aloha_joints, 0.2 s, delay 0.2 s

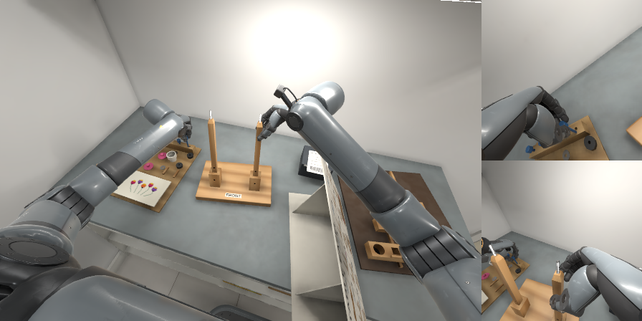R joints 49 20 -41 94 48 -71 64, 606 107 264, -26 53 -81, 96 19 -18, 36, tips 17 20 123, 26 73 125, 6 73 125, -15 73 121. L joints 22 49 -21 82 35 -55 26, 658 427 111, 2 5 -100, -99 -12 -2, 5, tips 17 -35 123, 24 -57 125, 6 -58 124, -13 -42 57. Torso joints 693. Base. Head 17 49. Camera 126 24 685, 63 20 -75, 30 -95 0
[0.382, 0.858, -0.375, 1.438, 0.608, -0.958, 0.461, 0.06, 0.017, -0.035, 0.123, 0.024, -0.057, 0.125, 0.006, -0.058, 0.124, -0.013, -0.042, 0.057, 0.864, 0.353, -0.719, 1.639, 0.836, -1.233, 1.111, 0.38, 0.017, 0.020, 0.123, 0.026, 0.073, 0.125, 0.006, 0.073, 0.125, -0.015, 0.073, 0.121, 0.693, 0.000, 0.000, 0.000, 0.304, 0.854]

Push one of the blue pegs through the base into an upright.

[0.095, 1.009, -0.354, 1.870, 0.334, -0.961, 0.515, 0.00, 0.020, -0.059, 0.113, 0.023, -0.044, 0.120, 0.006, -0.046, 0.119, -0.013, -0.041, 0.058, 0.860, 0.344, -0.728, 1.633, 0.826, -1.225, 1.115, 0.26, 0.017, 0.025, 0.123, 0.025, 0.068, 0.125, 0.006, 0.067, 0.125, -0.015, 0.068, 0.121, 0.692, 0.000, 0.000, 0.000, 0.306, 0.853]
